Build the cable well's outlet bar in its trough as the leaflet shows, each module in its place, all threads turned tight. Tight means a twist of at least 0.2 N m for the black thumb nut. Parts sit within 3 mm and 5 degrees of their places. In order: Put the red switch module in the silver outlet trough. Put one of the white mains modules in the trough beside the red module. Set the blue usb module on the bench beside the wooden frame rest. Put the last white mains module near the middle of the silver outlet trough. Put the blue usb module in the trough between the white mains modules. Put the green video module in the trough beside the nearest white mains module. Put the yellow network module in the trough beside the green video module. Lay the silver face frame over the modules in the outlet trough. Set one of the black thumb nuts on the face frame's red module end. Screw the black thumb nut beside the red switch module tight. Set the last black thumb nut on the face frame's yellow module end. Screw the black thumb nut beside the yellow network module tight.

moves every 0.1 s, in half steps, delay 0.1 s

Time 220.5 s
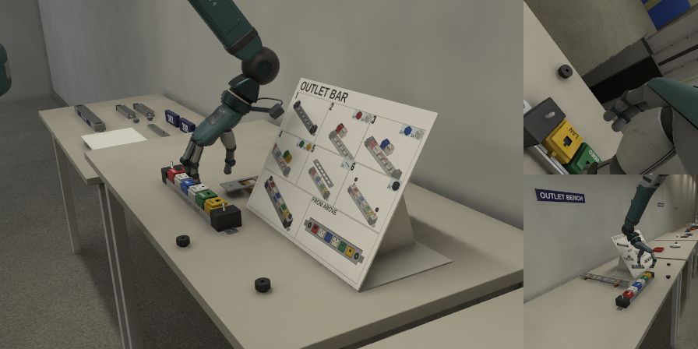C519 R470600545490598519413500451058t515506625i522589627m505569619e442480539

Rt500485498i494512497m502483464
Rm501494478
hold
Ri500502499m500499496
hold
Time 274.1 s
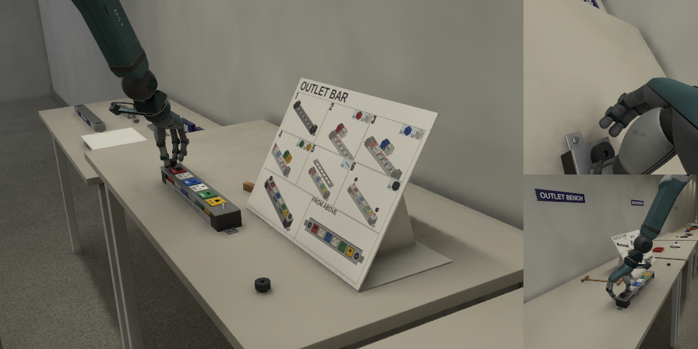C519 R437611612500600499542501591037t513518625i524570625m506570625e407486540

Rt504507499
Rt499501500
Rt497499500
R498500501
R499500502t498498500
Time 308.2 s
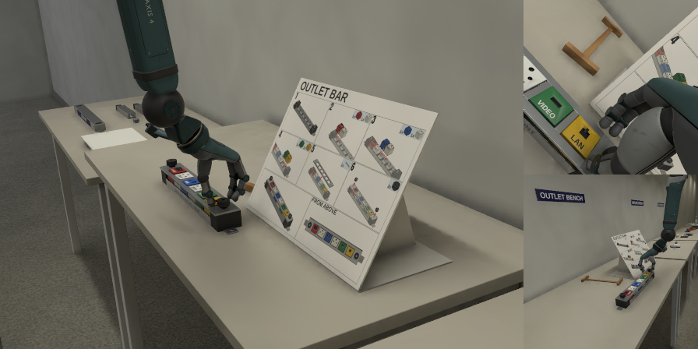C519 R472611537500600499583500556031t517524624i524570625m506570625e437471508

R507498456502510501500t499500500
R527502452500514500500t498499500
R528502446499514502500t498499500m499493499
R539502474m499494499
R550502515500502500500m500499500
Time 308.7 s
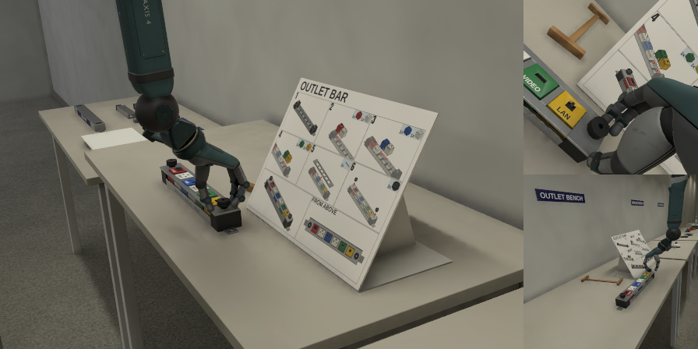C519 R477610527500600500588500548032t516524624i524572626m506570625e441471503

R530500540500494500500
R494500542500490500500
R478498541500488500500m500501500
R479498544501490498500t507503500
R491498537501494498500t510508500
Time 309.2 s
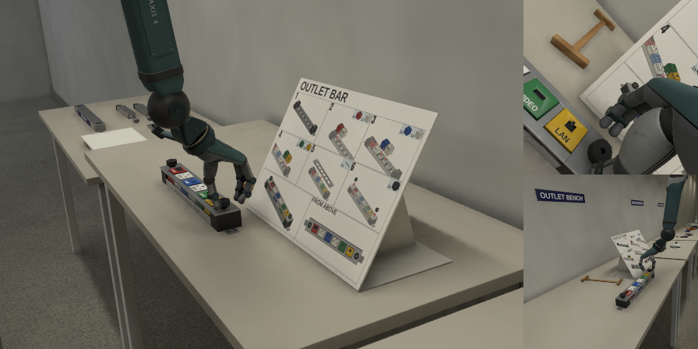C519 R477610537500600500584500555039t511516625i524570625m506570625e438472507

Rt507511499
Rt504508499
Rt499501500
R498500499500500500500t498498500
hold
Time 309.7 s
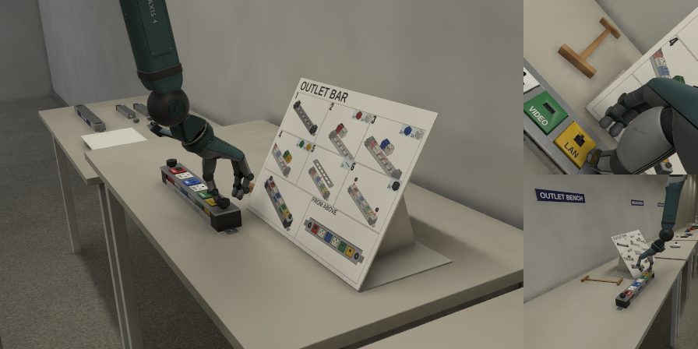C519 R477610539500600500583500556030t517525624i524570625m506570625e438472508

Rt498498500
hold
hold
R467502484
R444502469
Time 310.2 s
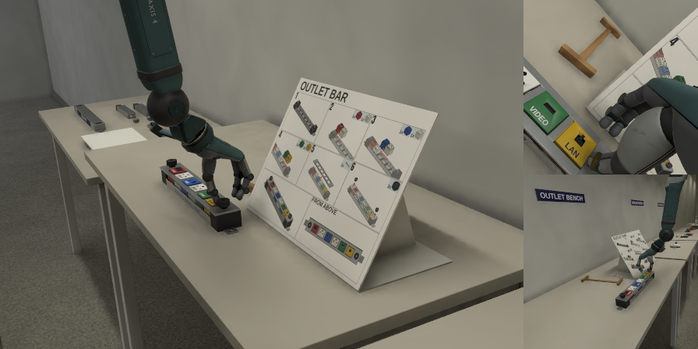C519 R475611538500600500583500556031t515524624i524570625m506570625e438472508

R468500459500504500500
R510500459500510500500
R527502450499512502500
R528502448499512502500m499493498
R540500478m499494499
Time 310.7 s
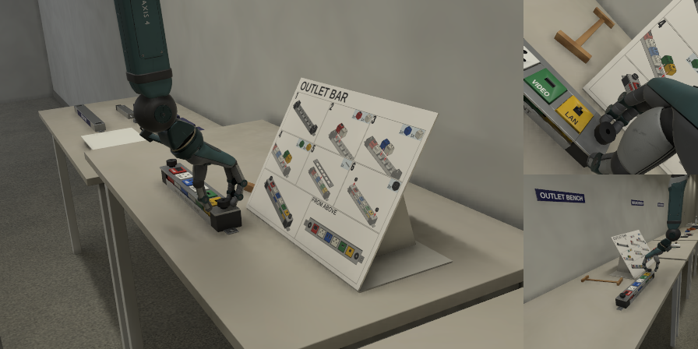C519 R476611527500600500587500549034t515523624i525574626m506570625e440471504

R551502519i498493499m500499500
R528500541500494500500i499498499
R493500540500490500500
R476498539501490498500i500501500
R476500541501490498500t508503501
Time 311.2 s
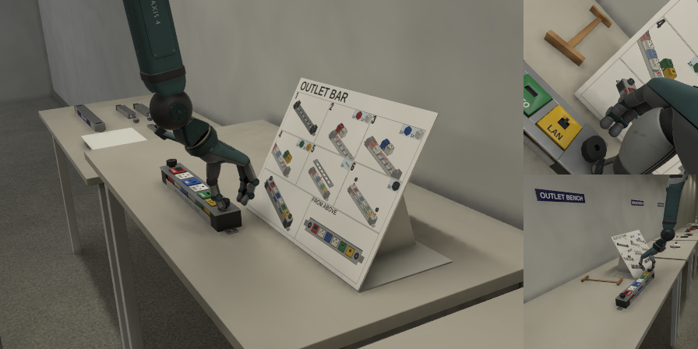C519 R478611535500600500585500553037t508517624i523570625m506570625e439472506

R461500520500492500500t510508500
R447500489t507509499
R471500462502504501500t501503499
R510498457502510501500t499500500
R527502450499514502500t498499500
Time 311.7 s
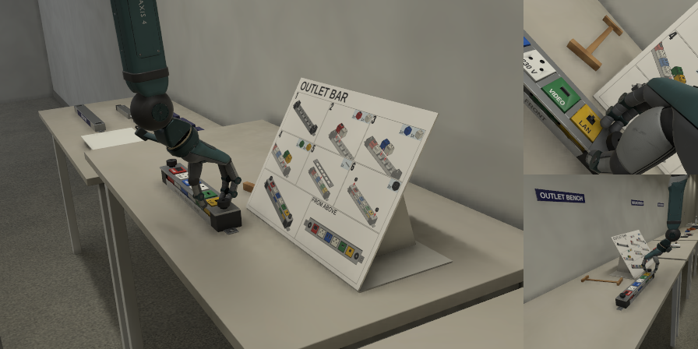C519 R472610533501600500584499554034t517525624i523571625m507576627e438471507

R528502448499514502500m499493498
R540502478m499495499
R549502518500500500500i499494500m500499500
R527500541500494500500
R492500541500490500500i500499500m500501500
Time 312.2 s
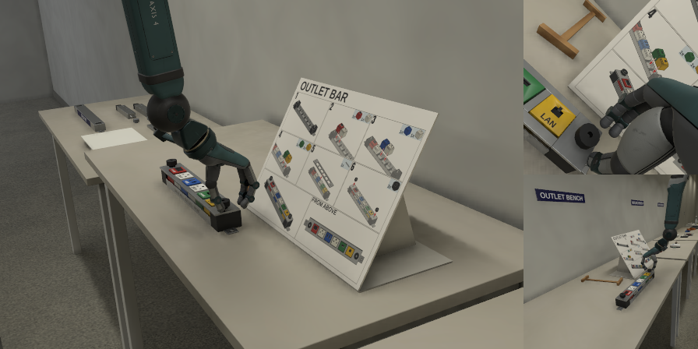C519 R481611531500600500587500550032t514523624i523570626m506569625e441472504

R478498541501490498500m500501500
R475498543501490498500i500501500
R461500520500492500500t510508500
R448500487t507510500
R469500462502504501500t502503500
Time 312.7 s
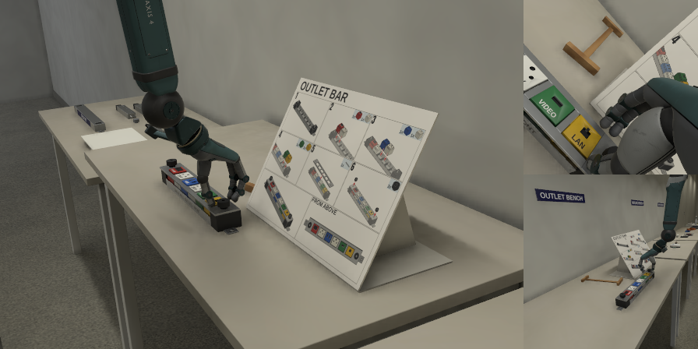C519 R472611536500600499583500556032t517524624i523571626m506570625e437471508

R509498457502510501500t499500500
R525504449500514500500t498498500
R528504448499514502500m499493499
R540502478t499499500i500496499m500495499
R551500519500502500500i499493499m500499500
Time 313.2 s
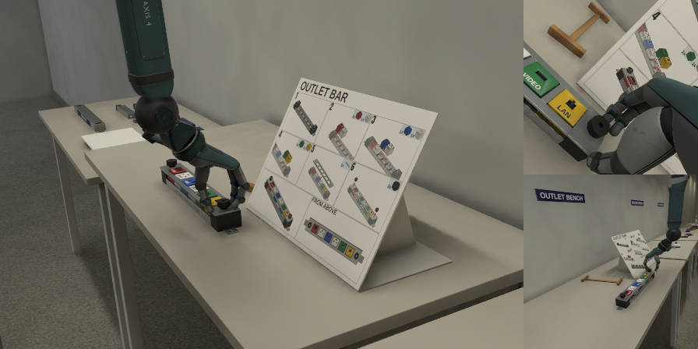C519 R479611528500600500587500548032t516523624i524571625m506569625e441471503

R527500541500494500500i500498499
R490500541500490500500
R476498541500490500500i500501500
R481500544500490500500
R492500533501494498500t509508500
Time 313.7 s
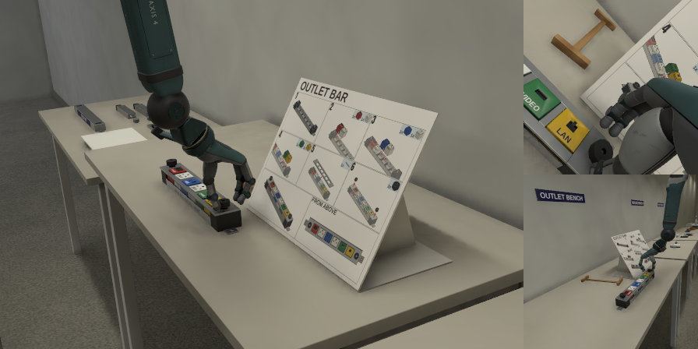C519 R477611537500600500584501555039t512516625i524570625m506570625e439472507

R499500516t506510499
Rt503507499
R500500500500500500500t500502500
Rt498499500
R494500498
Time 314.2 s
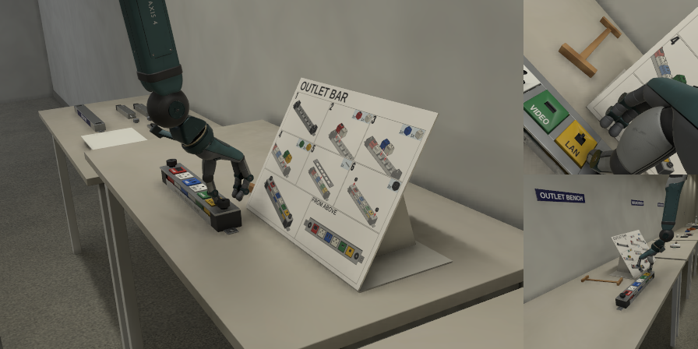C519 R477611539500600500583500556030t517525624i524571625m506570625e438473509

R467500484t498498500
R446498470500498500500
R471498462500504500500
R510500457500510500500
R528504448499514502500i500499500
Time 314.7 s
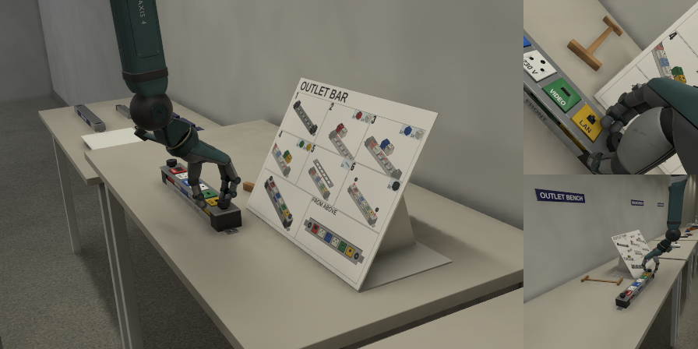C519 R472610533501600500584499554035t515524624i524571625m507576627e438471507

R528504448499512502500m499493498
R539502480
R550500521i499493499m500499499
R528498539500496500500m500501500
R493500540500492500500i500499500
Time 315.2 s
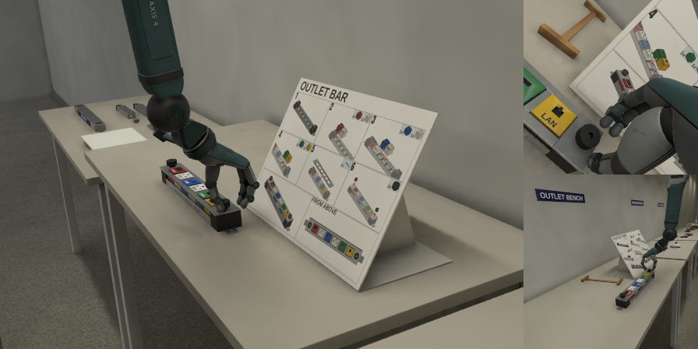C519 R481611531500600500587500550032t513522624i524570625m506570625e441472504

R476500541501488498500t502501500i500501500
R475500543501490498500t508503500
R461500520500492500500t510507500
R448500487t507509500
R471498462500504500500t501503500
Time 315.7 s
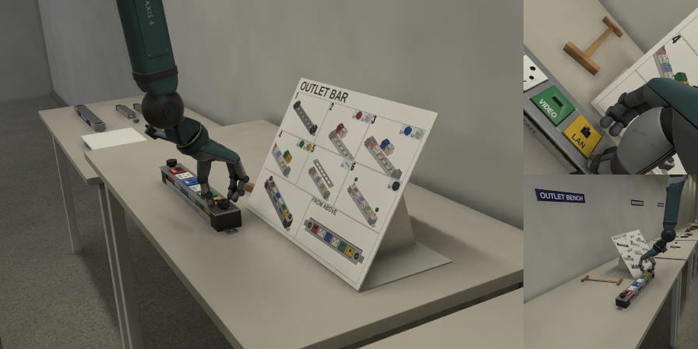C519 R472611536500600499583500556032t517523624i524572625m506570625e437471509

R509498457500510500500t498500500
R525502449500514500500i500497500
R528504448499514502500m499493499
R542502479m499495499
R551502519500502500500i498493499m500499500
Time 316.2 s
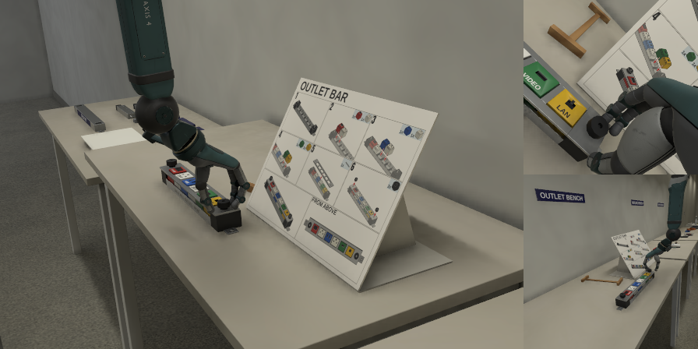C519 R477611527500600500587500549032t515524624i524572626m506570625e441471503

R526500541500494500500
R490500541500490500500i500499500
R476498541500490500500i500501500
R476498541501490498500t508502500
R459498519501492498500t513506500i500501500
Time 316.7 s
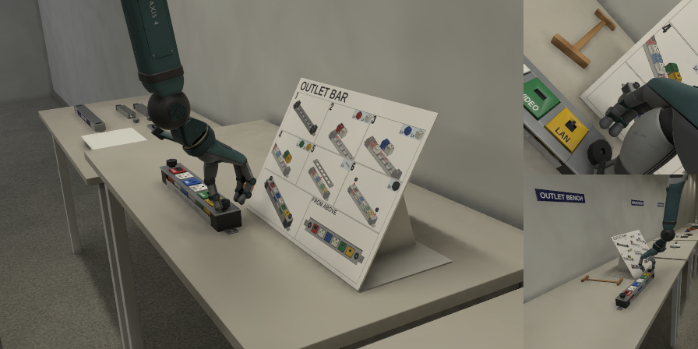C519 R476611538500600500583500556037t512518624i523570625m507570625e439472507

R447500489t510510500
R471500462500504500500t503504500
R511500455500510500500t499501500
R525502449499514502500t497499500
R528502448499514502500m499493499
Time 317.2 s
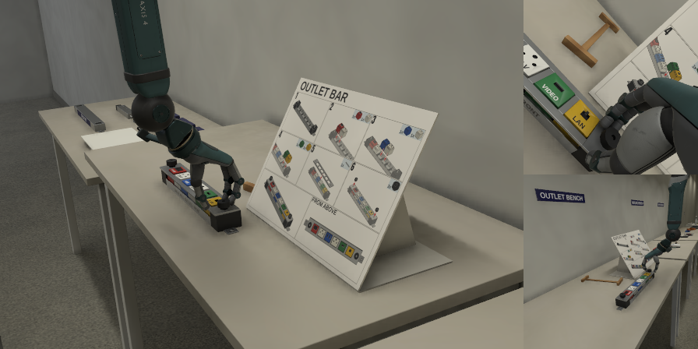C519 R474611531501600500585499552035t517524624i525574626m507574626e439471505

R542502479m499495499
R551500517i499493499m500499500
R527500541500496500500i500497500
R489500536500492500500i500499500m500501500
R469498514i500501500
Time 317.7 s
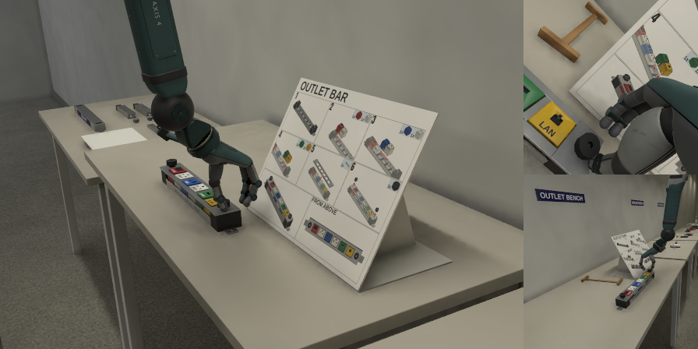C519 R480611533500600500586500551032t508523624i524569625m507570625e440472505

R468496497t508501501
R481496494t509502500
R495498496500500500500t503501500
R501500498t500501500
Rt499500500
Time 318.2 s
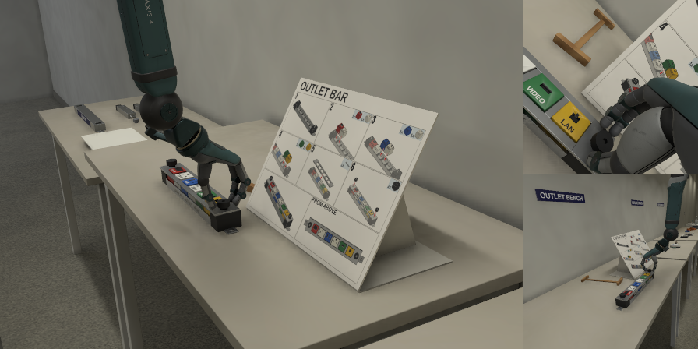C519 R476610532500600500585500552032t516524624i524570625m506570625e439471506

hold
Rt499496501i499505502m500496498
Rt499485502i497517503m499483487
Rt499473501i496528501m499474467
Rt500470498i495528497m499480462
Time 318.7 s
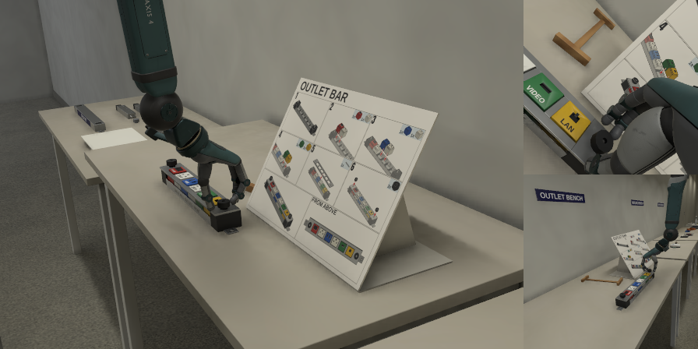C519 R476610533500600500585499552048t515510627i521587628m505560616e439471506

Rt500478497i494519496m500484459
Rm501497479
hold
Rm501500497
R500500500497494497500t500505501i499493501
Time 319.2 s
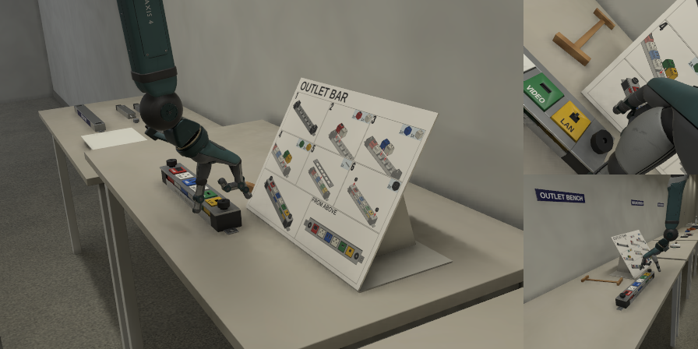C519 R476610532500600500585500552070t515488623i516604624m506543575e439471506

R497502503483470487500t500516501i499487501
R494504505470446475500i500488501
R493504504466434465500t500512500i500493499
R491502504468436461500t500511500i500493499
R491502504474446461500t500513500i500491500
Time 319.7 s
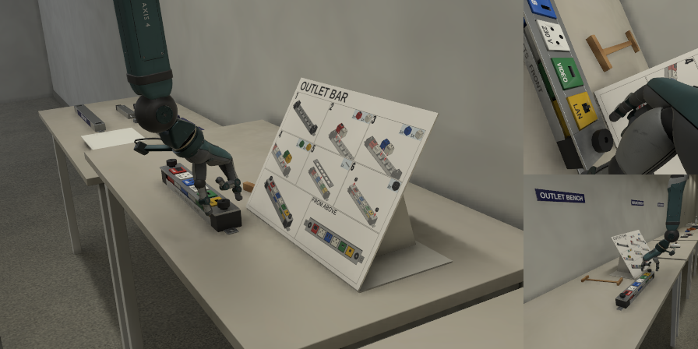C519 R476611533527595483555499583044t515506624i515588626m506544574e438473508

R491502502479456465500t500512500i500489500
R494504500486468471500t500510500i500489500
R496502501492480479500t500508500i500489500
R496502499t501508499i501490499m500500499
R498500499499498498500t500501500i500496500m500499500
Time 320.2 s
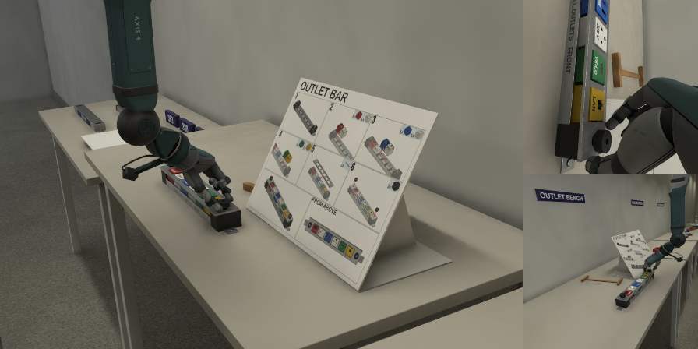C519 R475611533552584482532500595020t515522624i515572626m506544574e438477511

Rt501508498i501489498m500500499
R500500500500500500500t502519495i503479494m500500497
Rt500503500i500496500m500500501
Rt499495502i499503501
Rt500507499i500491498m500500501
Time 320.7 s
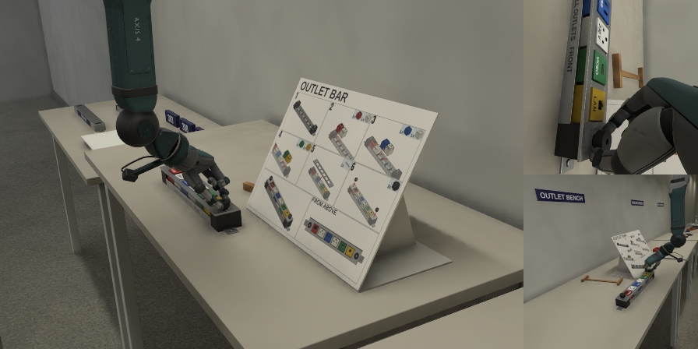C519 R475611533552584482532500595012t516527624i516566625m506543574e438477511

R500500500t502521493i503478492m500500497
Rt503530488i505470487
Rm500500497
Rt503529488i506469486m500500497
Rm500500497
R500498500501502502500m500500497
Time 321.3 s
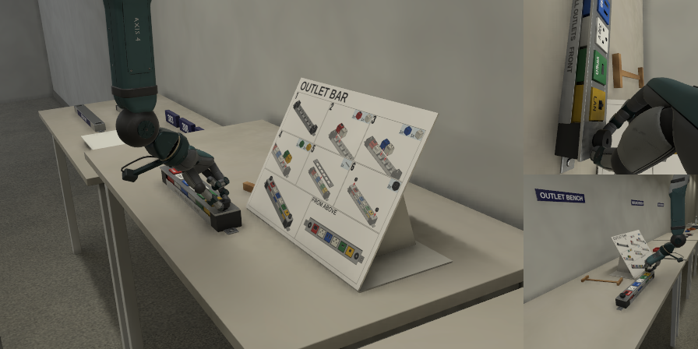C519 R475611533552584482532500595008t516530623i515564625m507543569e438477511

R502498499506512514500m500500497
R506496500511526526500
R506496500514532529500m500500497
R507496498515532527500
R507496498516534525500
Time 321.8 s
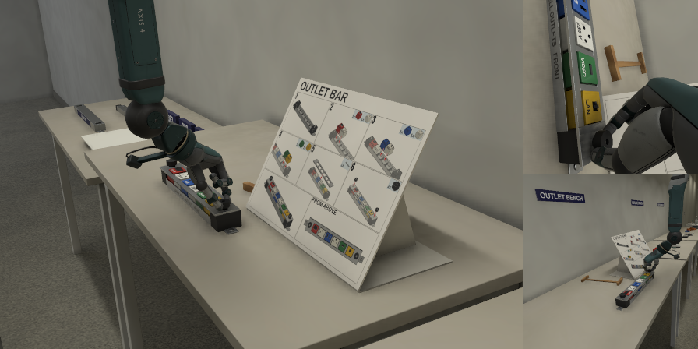C519 R475611533531593482551500586008t514530624i515563624m507543565e438473509

R507498496516534523500m500501498
R506498495517534522500i505471487
R506498493517534520500
R506498493518534518500t508530487i505471487m500501499
R504498493516534515500
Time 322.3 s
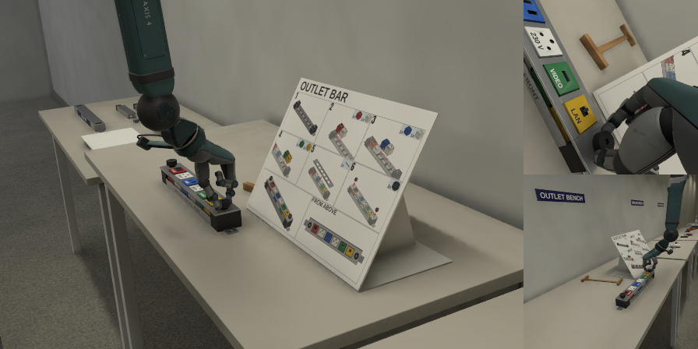C519 R475611533509599491574500567008t511530623i518563625m507545563e439472507

R504498493517534513500t510530488
R504500493519534514500
R503500490519534512500t512530487
R503500490519534512500
R503500490520534510500t514531487
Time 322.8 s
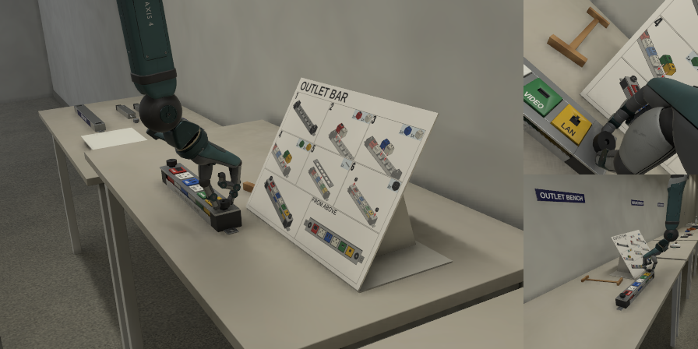C519 R476611533497600508591500542009t509530623i517562625m507545562e440472505

R501500490521532508500
R500500492513520504500
Rt516531487
hold
R500500494499502502500
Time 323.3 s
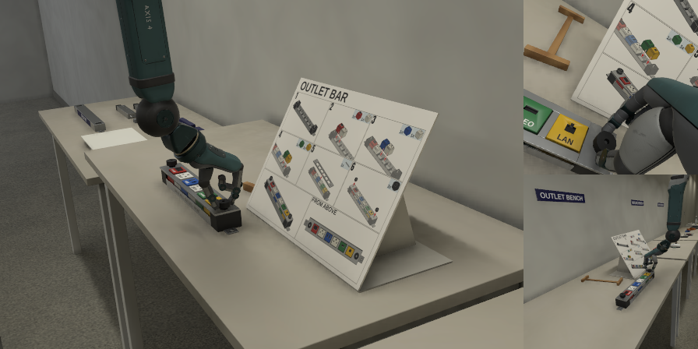C519 R476611533495598518596499529009t509530623i517563625m507545562e440473505

hold
Rt517531487
Rt514524491i502478491
Rt505508498i500492498
Rt499499500i500501500
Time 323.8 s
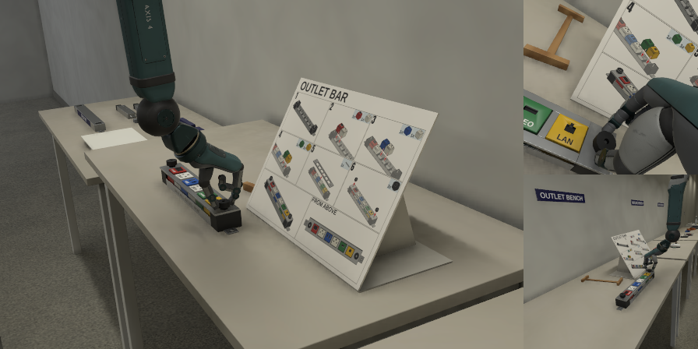C519 R476611533494598518596500529010t509529623i516564625m507545562e440473505

Rt499497500i501503500
Rt500495500i501504500
Rt503493500i500506500m500499505
R501500498t505495501i499506500m500498507
Rt505498501i499503500m500498508
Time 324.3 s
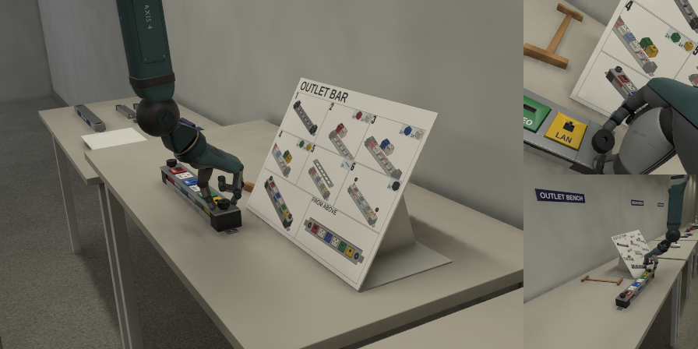C519 R476611532494598518596500528020t512522624i516572625m507543568e441473504

Ri499500500m499500506
Rm499500505
R500500500497494497500t501500500
R498500506478464489500m500500502
R497500510458434479500
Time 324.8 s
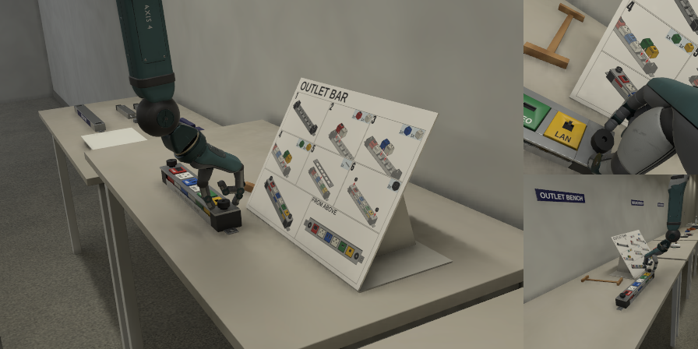C519 R476611532496599511593499537019t514523624i516572625m506543574e440472505

R495498509451420469500
R493498508456422464500
R492500506465434463500
R491502504473446465500
R493504502481460474500
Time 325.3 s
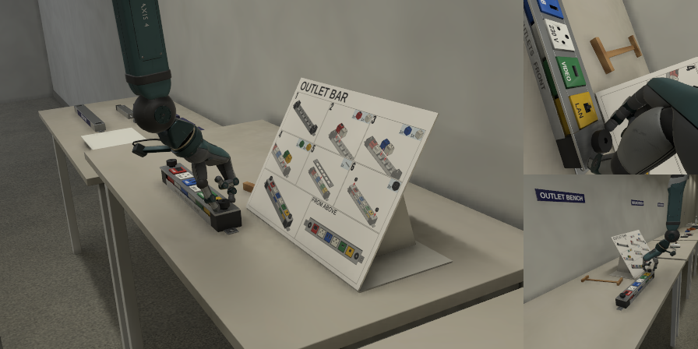C519 R475611533529594483553499585020t515522624i516571625m506543574e438473509

R496502501489476482500
R498500499495488490500
R498500499
hold
hold
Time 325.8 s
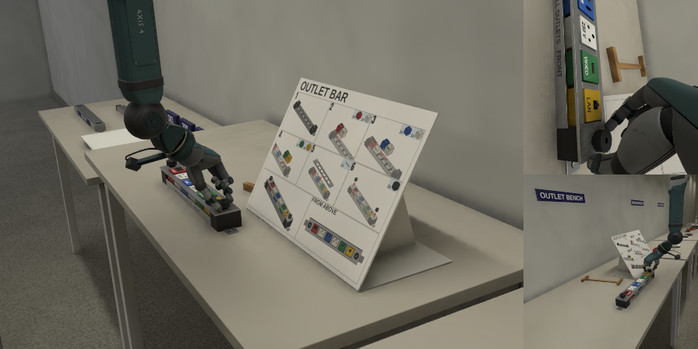C519 R475611533539590481543500590020t515522624i516571625m506543574e438474510

Rt500504500i499496500
hold
Rt501504500i500496500
Rt500504500i500495500
Ri500495500
Rt500503500i500495500
Rt500501500i500501500
Rt501511497i502488496m500500499
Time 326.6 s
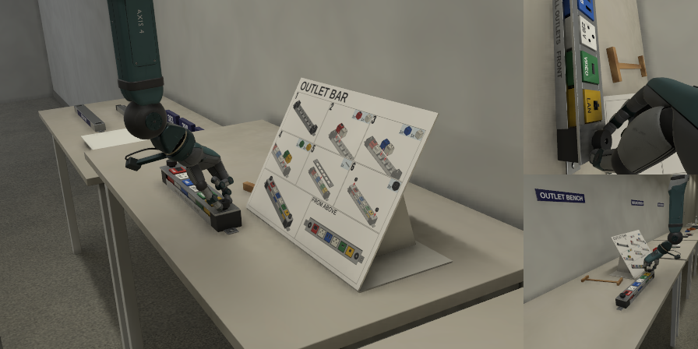C519 R475611533539590481543500590009t515530624i516564625m506543572e438474510

Rt502523492i504476491m500500497
Rt504531487i506467485
Rm500500497
Rt504530487m500500497
R500500500501502502500i506469486m500500497
R502498499505514510500m500500497
R504498499511524520500
R507498498514532523500m500500497
R505498497516534523500
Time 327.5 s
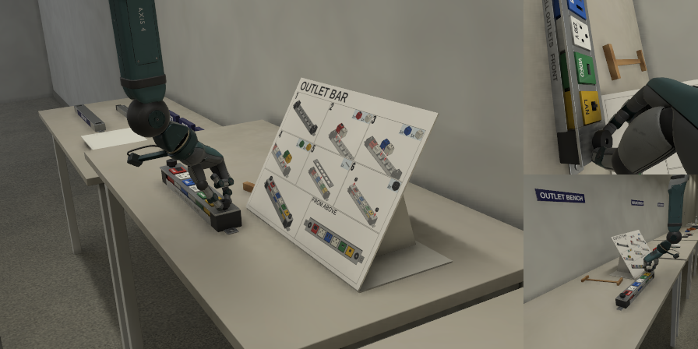C519 R475611533526595483555500583008t512530624i515563625m506543567e438473509

R506498495515534521500t507531487m500500497
R506498493515532519500
R506498493516532515500t510532487i505470487m500501498
R504498495516532515500
R502498494516532515500
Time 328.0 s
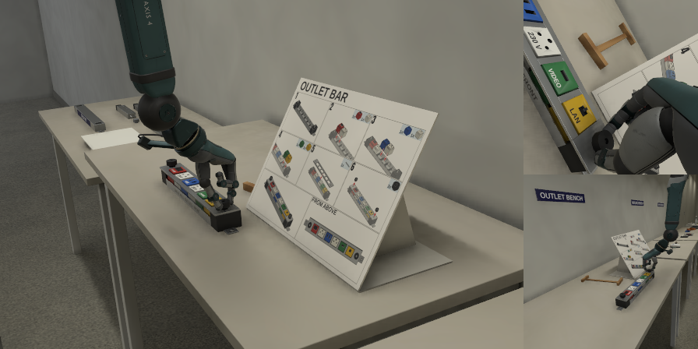C519 R476611533508599491575499566008t510530623i516563625m506544564e439472507

R502498494517532513500t512531487m500501499
R502500494519532512500
R500500494518530509500t515531487
R500500494510520507500
R501500496t517531487
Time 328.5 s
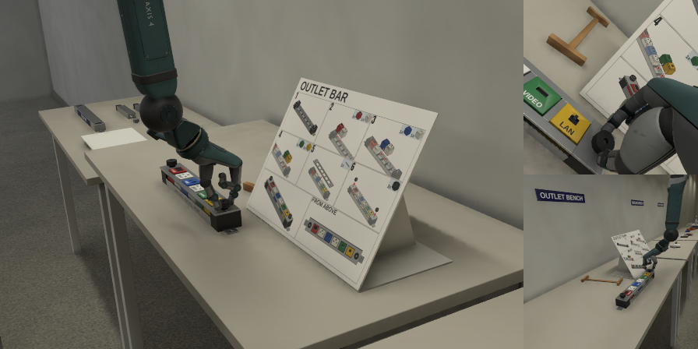C519 R476611533497600506590500544008t508531623i518563625m506545562e440472505

hold
R501500496500500500500
Rt513524491i502477490
Rt504509498i500492498
R501500498t499499500i499501500
Rt499497500i499503500
Rt500495500i500504500
